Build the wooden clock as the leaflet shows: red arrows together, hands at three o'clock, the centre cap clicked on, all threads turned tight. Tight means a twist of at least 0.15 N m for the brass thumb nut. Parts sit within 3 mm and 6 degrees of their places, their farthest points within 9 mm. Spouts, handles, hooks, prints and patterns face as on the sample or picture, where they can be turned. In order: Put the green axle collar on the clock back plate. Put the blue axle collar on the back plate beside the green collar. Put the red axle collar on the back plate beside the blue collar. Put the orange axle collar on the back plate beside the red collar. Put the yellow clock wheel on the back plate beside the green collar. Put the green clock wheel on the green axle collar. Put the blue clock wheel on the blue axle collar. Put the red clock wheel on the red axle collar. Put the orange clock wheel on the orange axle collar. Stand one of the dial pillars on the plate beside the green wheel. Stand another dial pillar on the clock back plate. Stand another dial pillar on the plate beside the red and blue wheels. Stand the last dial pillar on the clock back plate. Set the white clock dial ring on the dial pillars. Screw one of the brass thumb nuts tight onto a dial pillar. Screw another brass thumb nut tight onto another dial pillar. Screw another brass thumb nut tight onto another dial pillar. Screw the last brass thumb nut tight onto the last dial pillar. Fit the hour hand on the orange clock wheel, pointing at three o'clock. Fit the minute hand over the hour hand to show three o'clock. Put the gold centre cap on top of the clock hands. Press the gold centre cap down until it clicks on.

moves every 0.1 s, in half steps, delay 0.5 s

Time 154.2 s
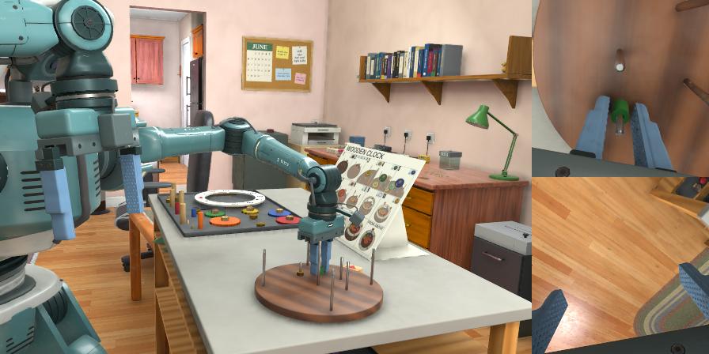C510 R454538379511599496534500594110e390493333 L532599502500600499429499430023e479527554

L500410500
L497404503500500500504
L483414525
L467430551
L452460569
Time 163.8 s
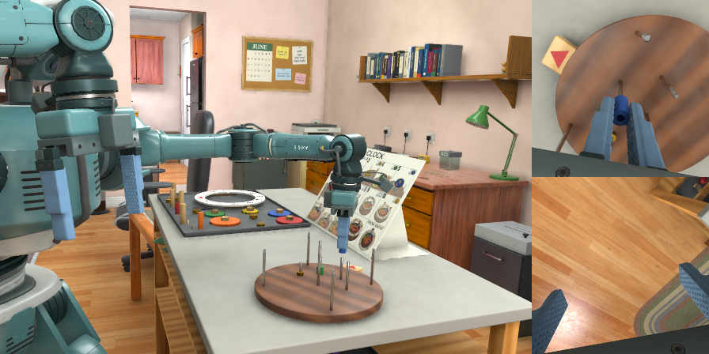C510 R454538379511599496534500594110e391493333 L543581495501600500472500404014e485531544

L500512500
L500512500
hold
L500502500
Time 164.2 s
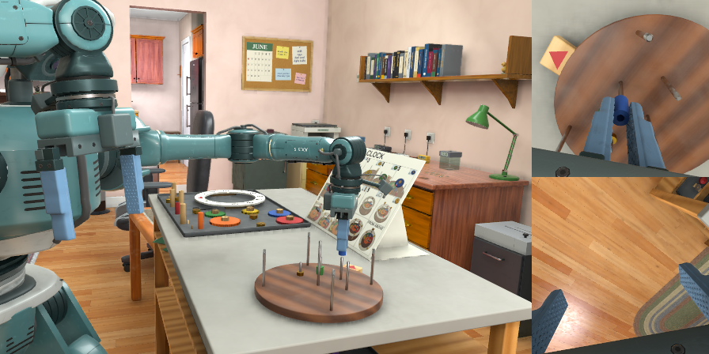C510 R454538379511599496534500594110e391493333 L543583495501600500472500404014e485532544

hold
hold
L500518500
L500536500
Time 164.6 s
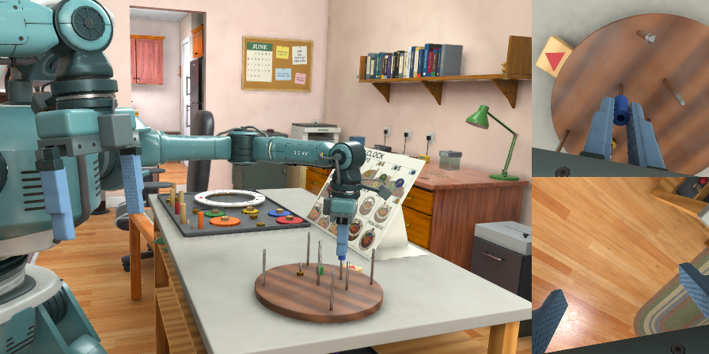C510 R454538379511599496534500594110e390493333 L543585495501600500472500404014e485533544

L500544500
L500540500
L500532500
L500522500500500500510
L500512500500500500509
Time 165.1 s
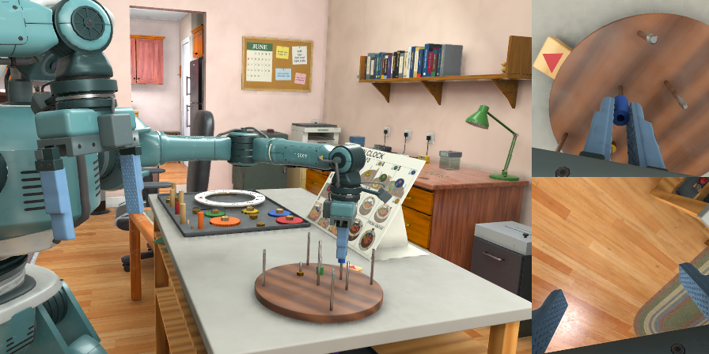C510 R453538379511599496534500594110e391493333 L543588495501600500472500404014e485534544

hold
hold
hold
hold
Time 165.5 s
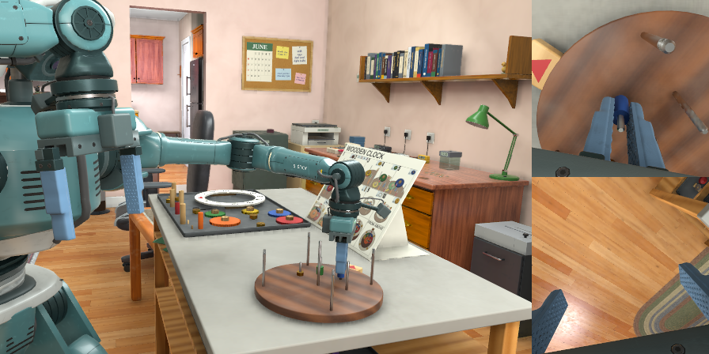C510 R454538379511599496534500594110e390493333 L543596495501600500472500404014e485537544

L500468500
L500436500
L497412503
L491410511499500502504
L471432539
L449462564
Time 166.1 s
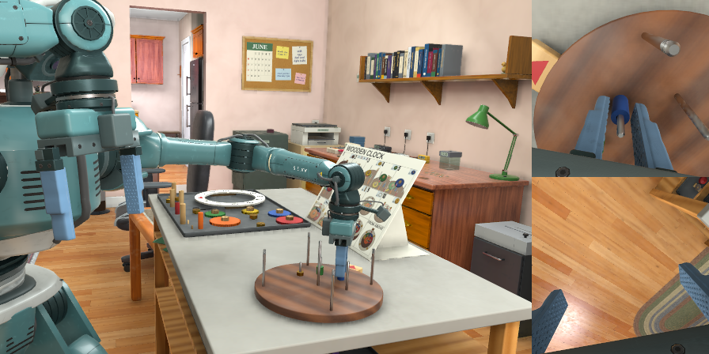C510 R454538379511599496534500594110e391493333 L543597495501600500472500404023e485537543

L437482578
L435492581
L435496581500502500500
L434498583
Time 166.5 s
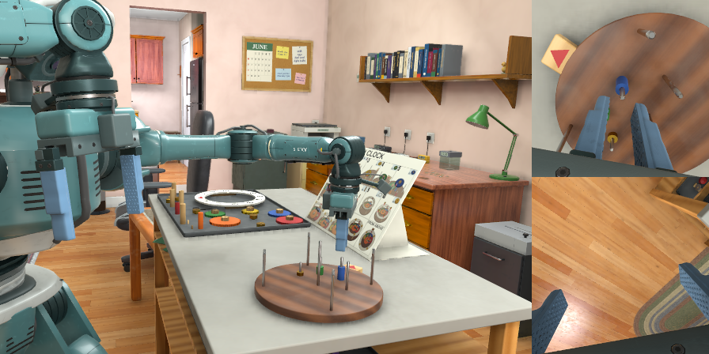C510 R454538379511599496534500594110e391493333 L542580497501600500472500404024e484531545

L434500583
L435502581
L435502581
L433502580
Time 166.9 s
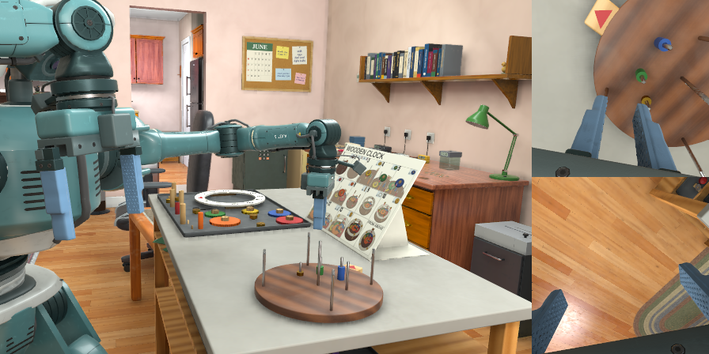C510 R454538379511599496534500594110e391493333 L530574512501600499472500404027e473530561

L433504580
Re500500500 L435504581e409508527
L434506583502502501500
L435506581
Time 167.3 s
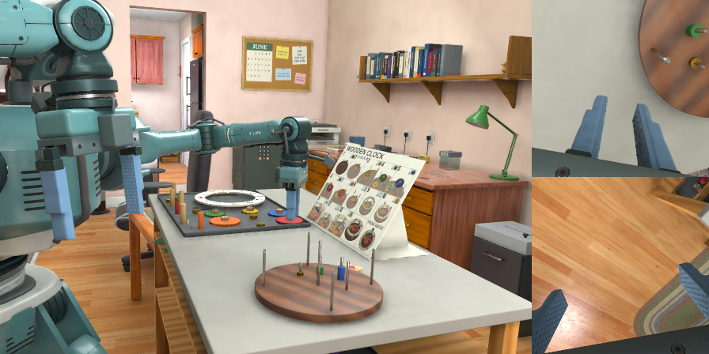C510 R454538379511599496534500594110e390493333 L515574530501600499472500404027e454531575

L435506581
L432506581
L433506580e417508495
L432506581e425510491
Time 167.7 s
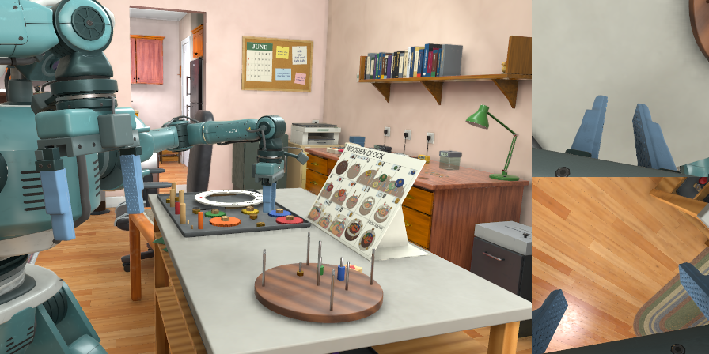C510 R454538379511599496534500594110e390493333 L501575548501600499472500404027e434531583

L434506583e428504488
L433506580e437504485
L433508580e441506484
L433508580500502500500e447502483
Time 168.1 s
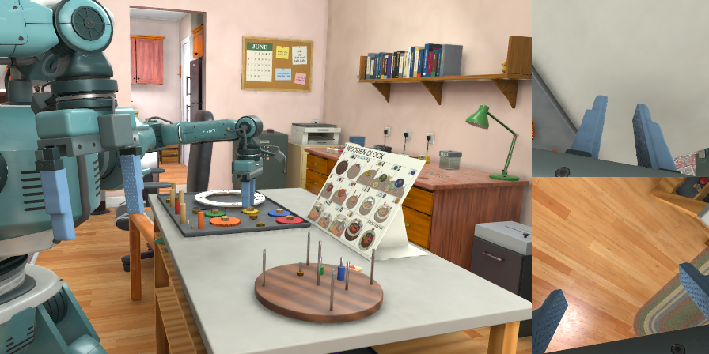C510 R454538379511599496534500594110e390493333 L486577566501600500471500404027e413531584

L433508580e454498484
L433508580e461502484
L433508580e472504487
L433510580e478502490
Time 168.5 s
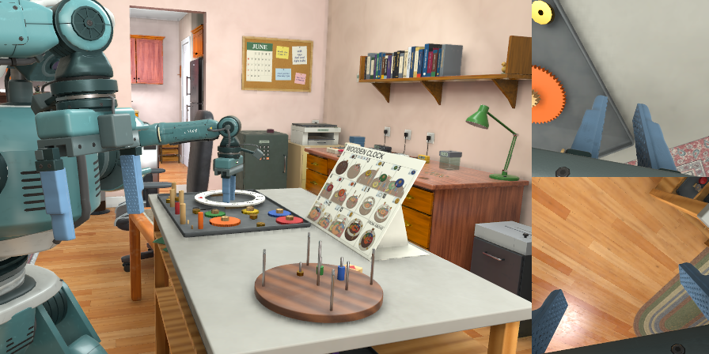C510 R453538379511599496534500594110e391493333 L472578584501600500471500404027e397533582

L433510580e479498491
Re499504502 L433508580502502501500e488496496
L434506578e496496499
Re501494498 L436508577e502496501
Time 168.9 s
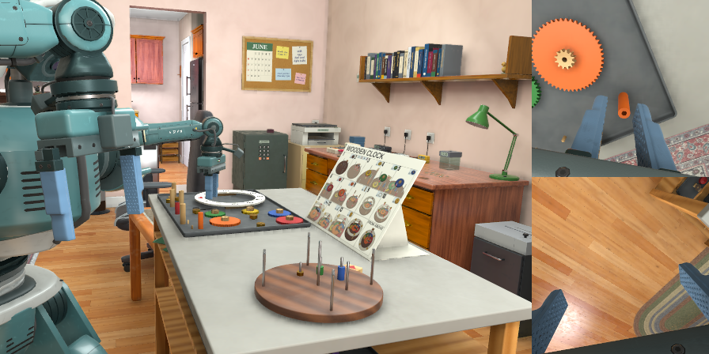C510 R454538379511599496534500594110e390493333 L457580602501600499470500405027e386534578

L437508575e509498505
L441508573e518498509
L455508556
L470504537
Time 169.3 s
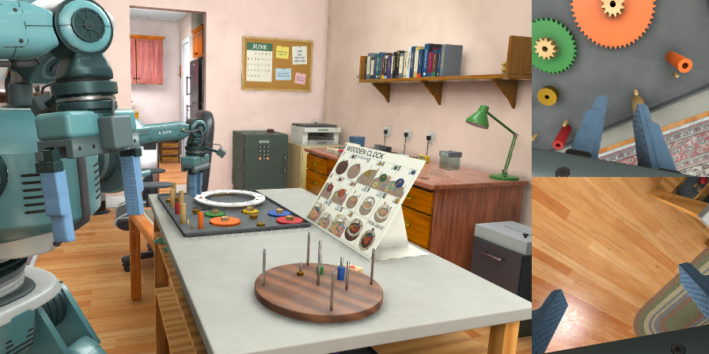C510 R453539379511599496534500594110e390493333 L443582620501600499469500405027e382534576

L485502519
hold
hold
hold
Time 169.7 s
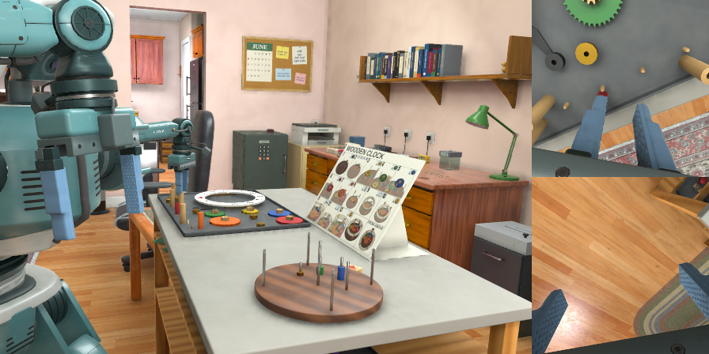C510 R453538379511599496534500594110e391493333 L429584637501600499469500405027e384533577

L503524500
L503546500
L503554500
L500550500
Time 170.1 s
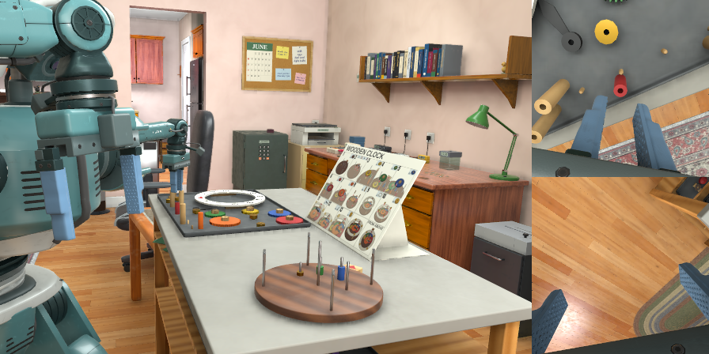C510 R453538379511599496534500594110e391493333 L425585642501600500469500405027e386533578

L500540500
L500528500
L500514500
hold
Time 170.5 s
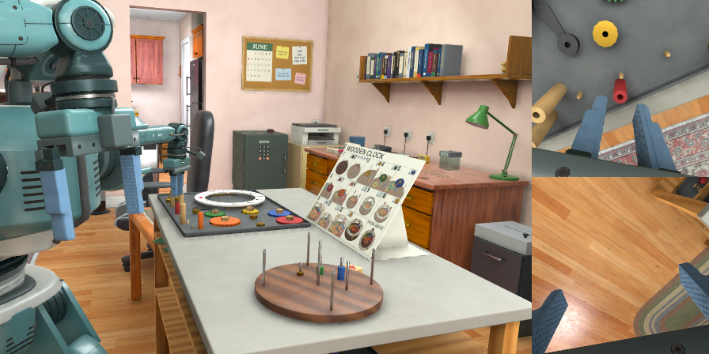C510 R454538379511599496534500594110e391493333 L425590642500600500469500405027e386535578

hold
L500500500500500500473
hold
hold
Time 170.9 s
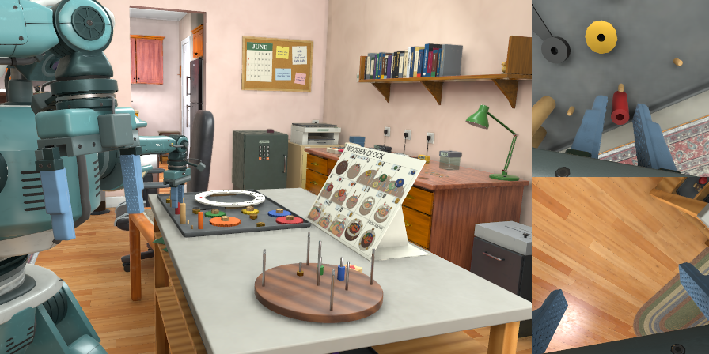C510 R454538379511599496534500594110e391493333 L425599642500600500469500405027e386539578

hold
hold
hold
L500466500e499490502
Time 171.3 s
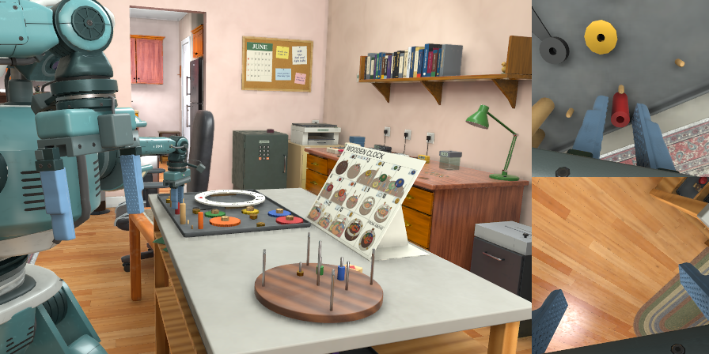C510 R454538379511599496534500594110e391493333 L425599642501600500469500405021e386539578

L504432495e496474502
L520424475e487470494
L538432453e482472493
L551454433e481484492
L560472420e483500492
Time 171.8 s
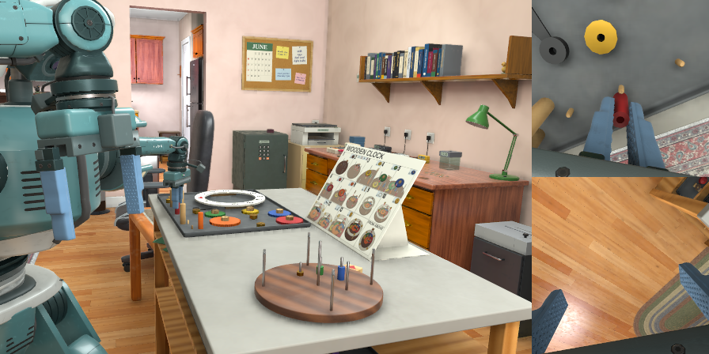C510 R454538379511599496534500594110e391493333 L425599642501600500469500405014e386539578

L564484418
L566490415
L566492415
L566494415e511502506
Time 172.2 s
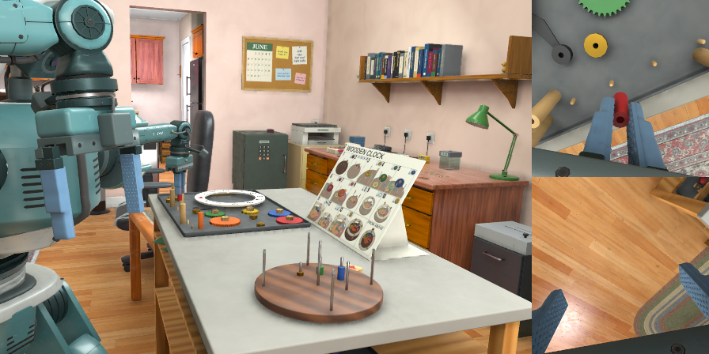C510 R454538379511599495534500594110e391492333 L429584637500600501469501405014e383533577

L566494415498498499500e522506510
L566492415e530502514
L566492417e534500515
L565494416e540500517
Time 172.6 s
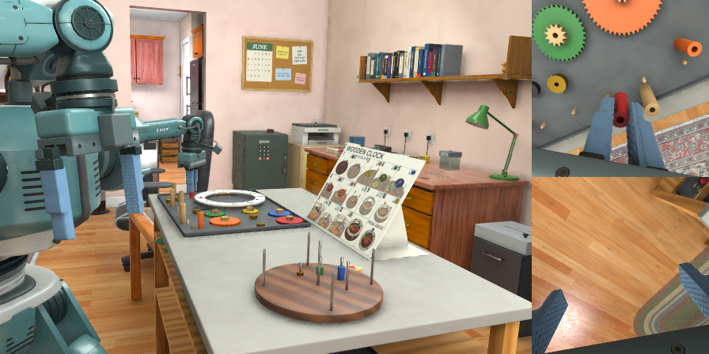C510 R454538379511599495534501594110e391493333 L443580618500600500469501405014e381533576

L566494415e552498519
L566492415e559498519
L566492415e567494518
L565494413e573496515
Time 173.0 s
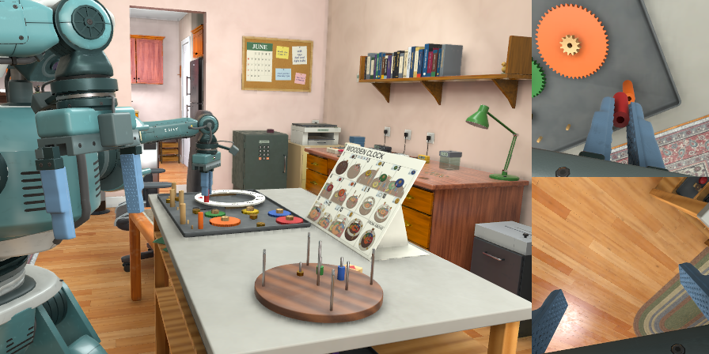C510 R454538379511599495534500594110e391493333 L457578599500600500470500405014e385533578

L567492413e581498514
L567492413e588498509
L565492413500498500500
L565492413
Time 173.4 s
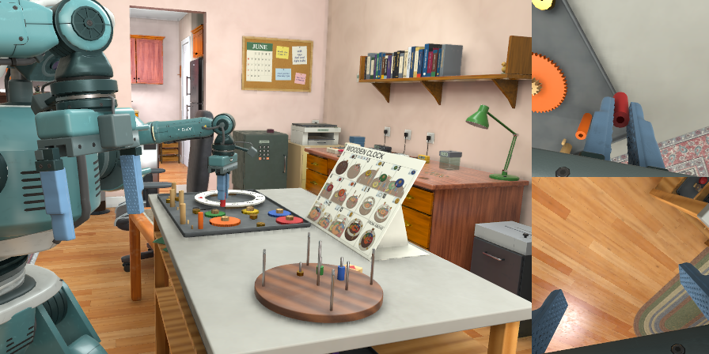C510 R454538379511599496534500594110e391493333 L471576580501600500470500405014e396532582

L565492416
L566492415
L565494413
L563494415
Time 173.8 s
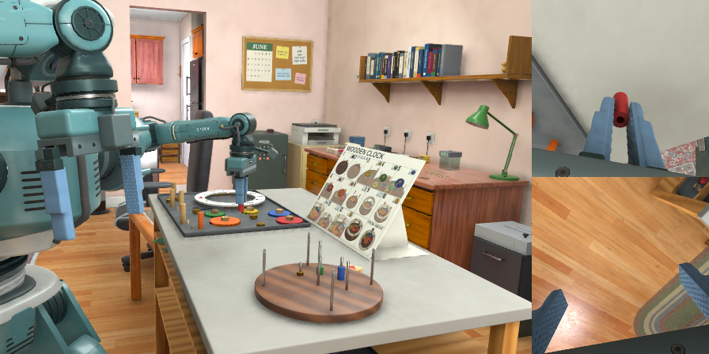C510 R454538379511599495534501594110e391493333 L485574561500600500470500405014e414531584

L563494415
L563494415498498499500
L563494415e584496444
Re500496500 L565496413e583492438
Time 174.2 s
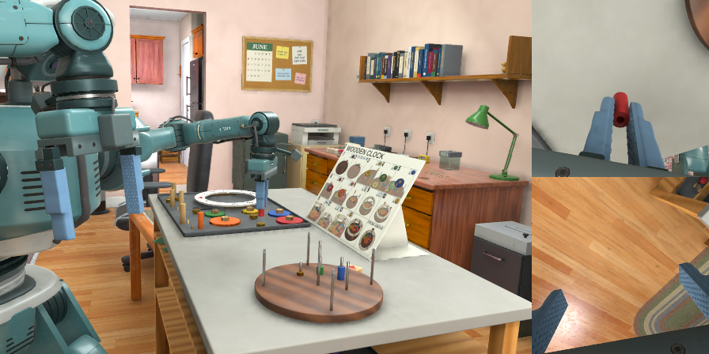C510 R454538379511599495534501594110e391493333 L499572542500600500471500404014e437530582

L565498413e574492434
L565500413
L563500415
L562504416
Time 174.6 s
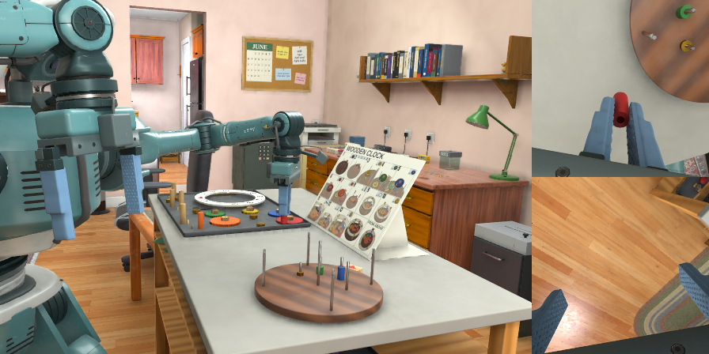C510 R454538379511599495534501594110e391493333 L513571523500600500472500404014e458531572

L561510418
L557516423
L542524444
L526526467
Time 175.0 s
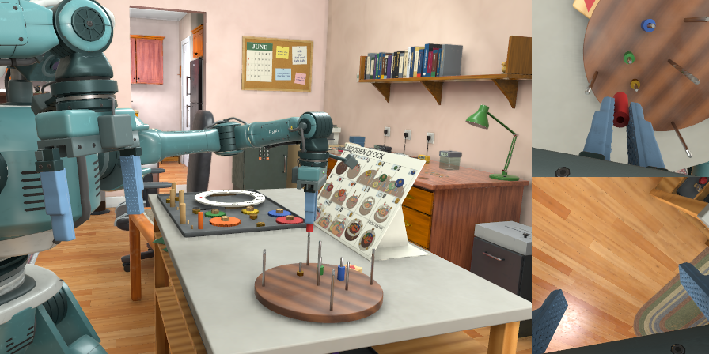C510 R454539379511599496534500594110e390493333 L528570504500600500472500404014e476529557

L512516489
hold
L500500500500498500500
hold
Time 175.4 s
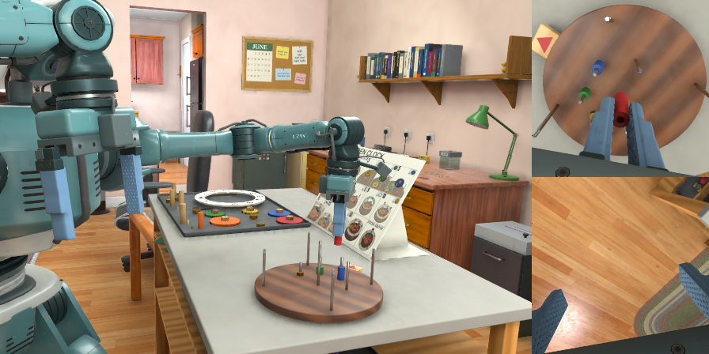C510 R454538379511599495534501594110e390493333 L541572486500600500472500404014e488529538

hold
L499502502
L499506502
L500510500
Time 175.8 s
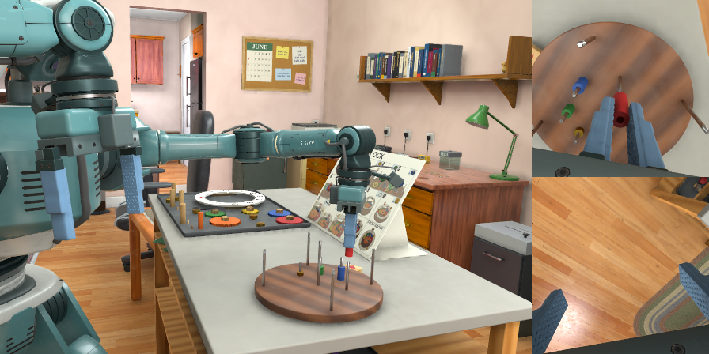C510 R454538379511599495534500594110e390493333 L544575481501600500472500404014e490530533

L500512500
L500510500
L500510500
L500512500
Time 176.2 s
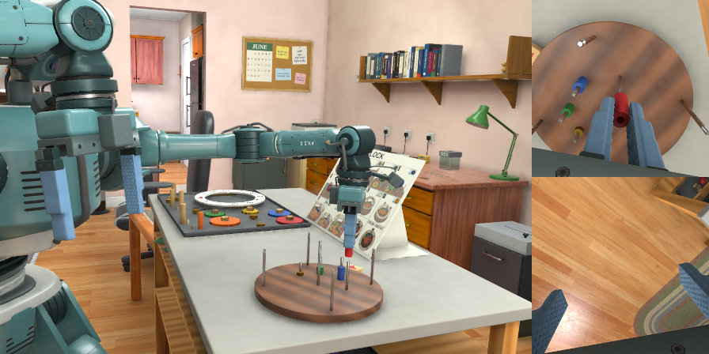C510 R454538379511599496534500594110e390493333 L544575481501600500473500404014e490530533

L500512500
L500510500
hold
hold
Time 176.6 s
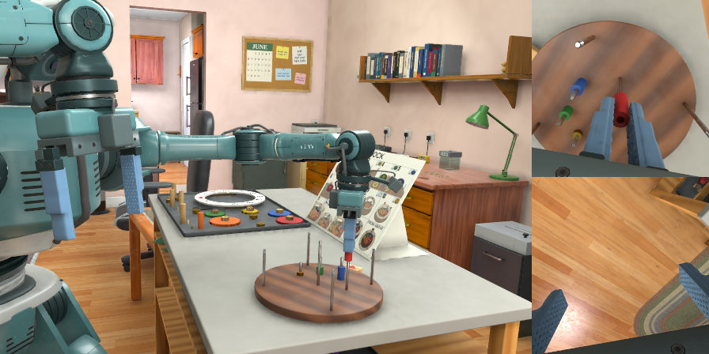C510 R454538379511599496534500594110e390493333 L544578481501600500473500404014e490531533

hold
L500516500
L500532500
L500540500
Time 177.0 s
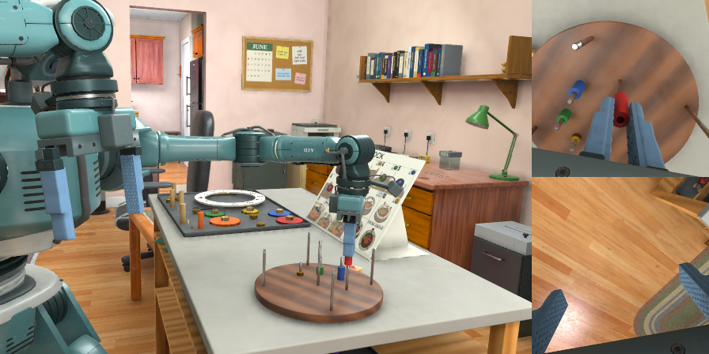C510 R454538379511599496534500594110e390493333 L544580481501600500473500404014e490532533

L500540500
L500538500
L500534500
L500526500
L500518500501500498510
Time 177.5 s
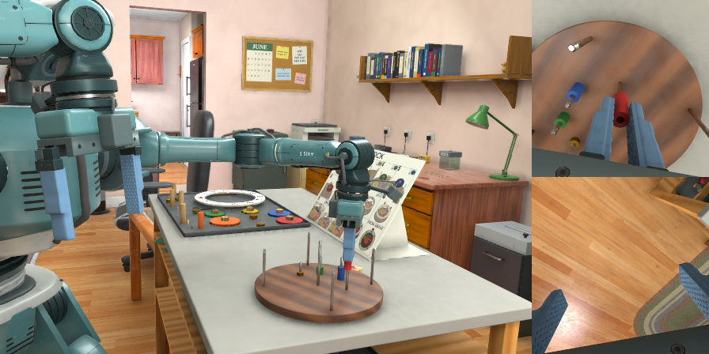C510 R453538379511599496534500594110e390493333 L544584481501600500473500404014e490534533

L500510500501500498509
hold
hold
hold
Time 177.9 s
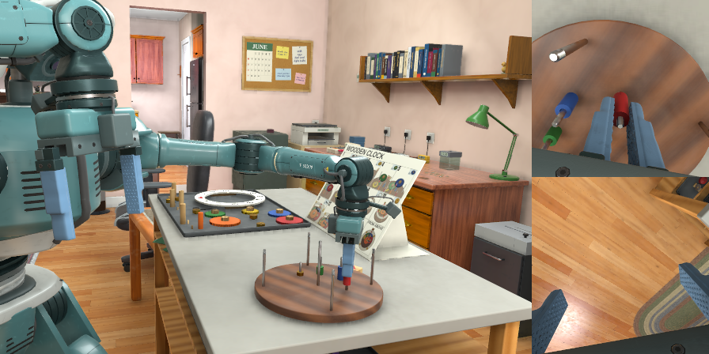C510 R454538379511599496534500594110e390493333 L544592481501600499473500404014e490537533

hold
L500468500
L500436500
L495418509499500502500
L488418524499500502504
L474438551
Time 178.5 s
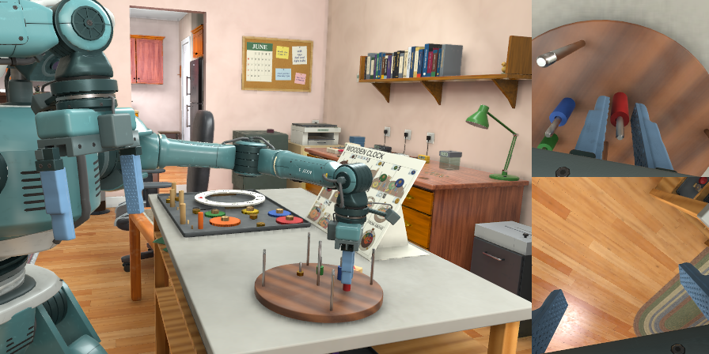C510 R454538379511599496534500594110e390493333 L544594481501600500473500404023e489538533

L461466574500498500500
L456484590
L456494590502496501500
L453500590
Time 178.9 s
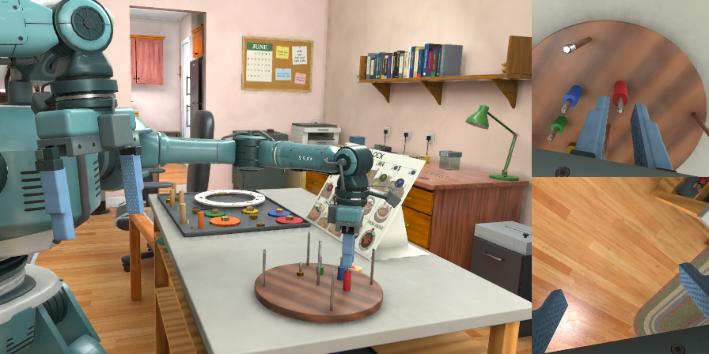C510 R453538379511599496534500594110e390493333 L544583482501600500472500404023e489534534

L453502588500498500500
L451504589500498500500
L451506589500496503500
L448506587
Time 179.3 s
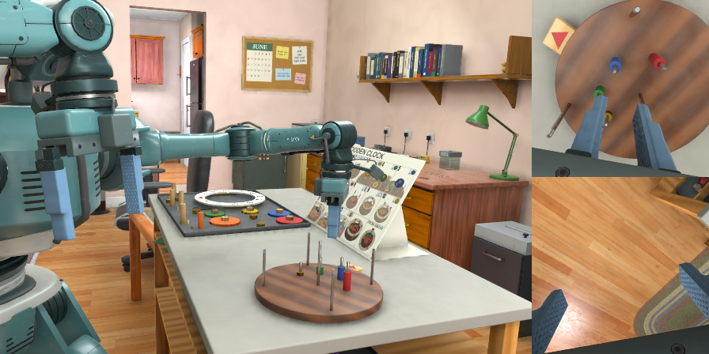C510 R454538379511599496534500594110e390493333 L536574497501600499473500404027e482531549

L444506586500498500500
L442506582500498500500
L440506580500496500500
L437506578
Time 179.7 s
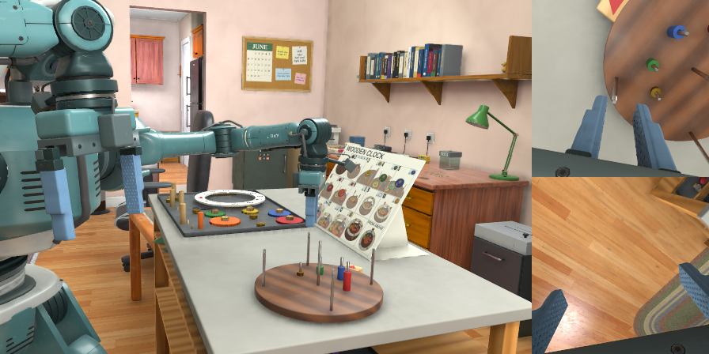C510 R454538379511599496534500594110e390493333 L526574517502600500476500403027e468531565

L434506575502498501500e412498529
L433506577502498501500e412502524
L431506576499496502500
L430506574
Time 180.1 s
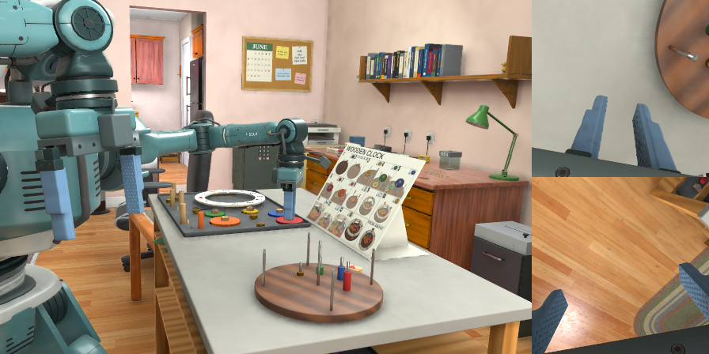C510 R453538379511599496534500594110e390493333 L514576536501600500478500403027e451531577

L428506573502498501500
L427506572502498501500e412504498
L427506572500496500500
L428506570
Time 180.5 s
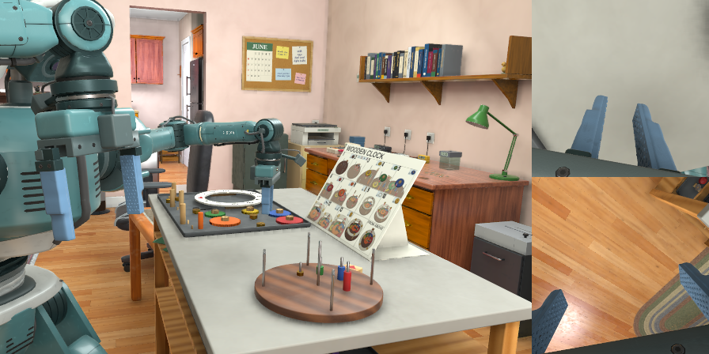C510 R454538379511599496534500594110e390493333 L500577553501600500480500402027e431530583

L426506569502498501500
L423506567502498501500e427502479
L423506567500496500500e434506477
L425506565e438504475
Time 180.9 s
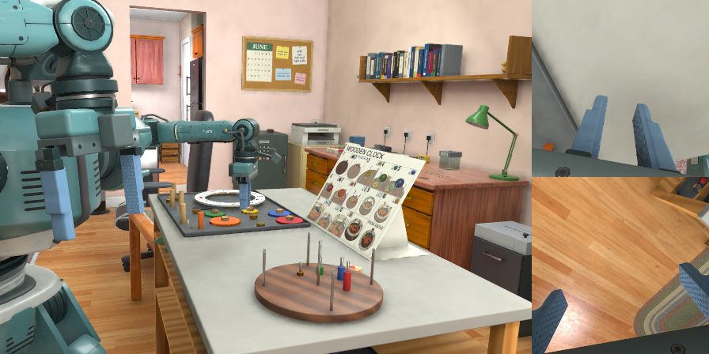C510 R454538379511599496534500594110e390492333 L484579569501600500482500402027e410530584

L428504560e449504477
L445504546502498501500e464506484
L465502531
L483502515
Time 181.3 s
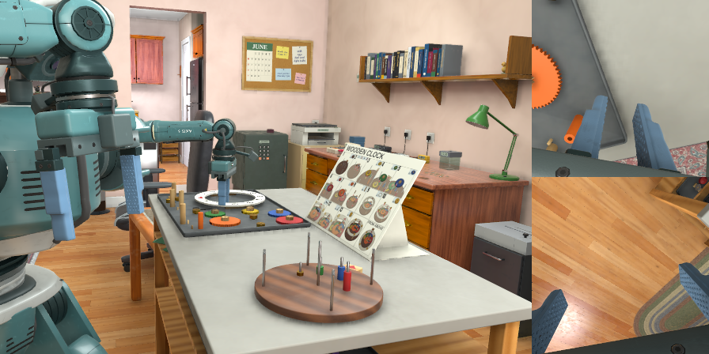C510 R454539379511599496534500594110e390493333 L468580584501600500484500401027e392530580

hold
L500500500
hold
L500504500
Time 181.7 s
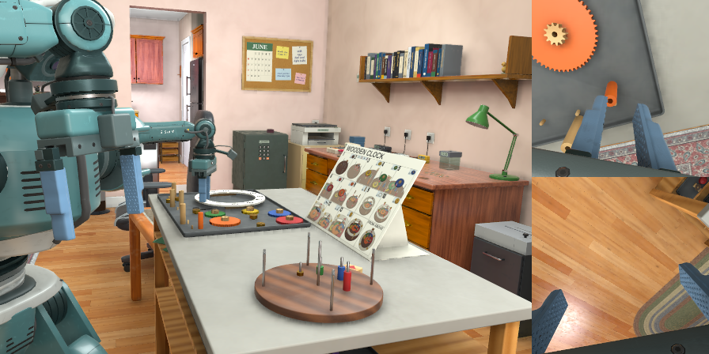C510 R453538379511599496534500594110e390493333 L453581597501600500486500401027e381531575

L500522500
L500544500
L502554501
L500552500
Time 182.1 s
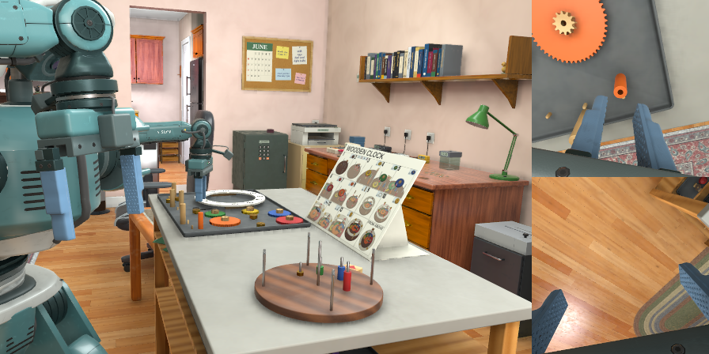C510 R454538379511599496534500594110e390492333 L451582599501600500486500401027e379531575

L501540498e504516501
L500526500e504514501
L500514500
hold
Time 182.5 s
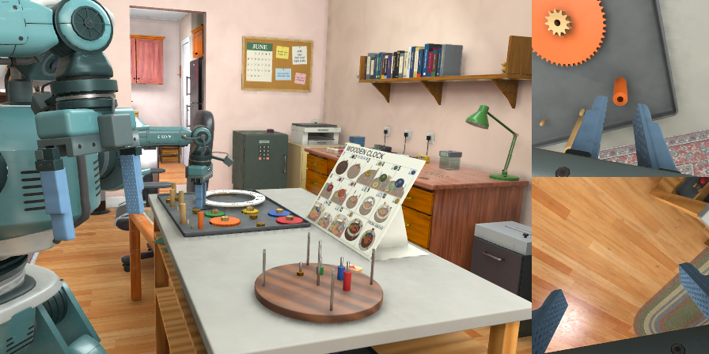C510 R454538379511599496534500594110e390492333 L451588599501600500486500401027e379532575

hold
L500498500500500500473
hold
L500500500
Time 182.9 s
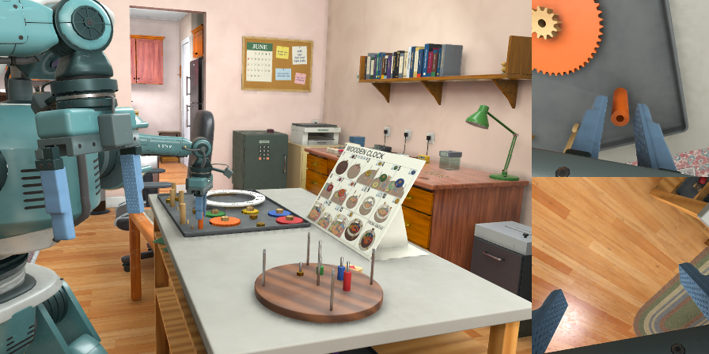C510 R454538379511599496534500594110e390492333 L451596599501600500486500401027e380535575

hold
hold
hold
L510482488
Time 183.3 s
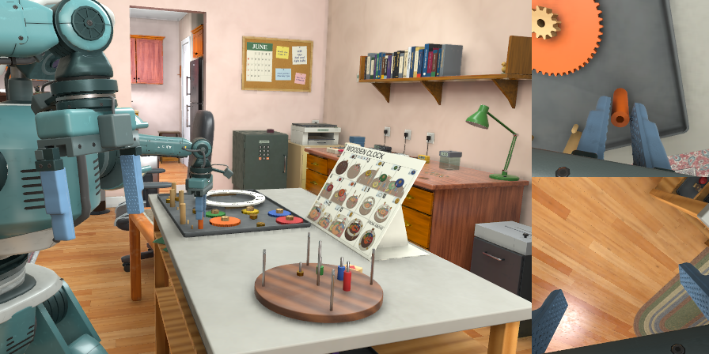C510 R454538379511599496534500594110e390492333 L451596599501600500486500401016e379535575

L521464471
L537464448
L551472430e533498516
L557476423497498500500e541502520
L560476420498498499500e548500520
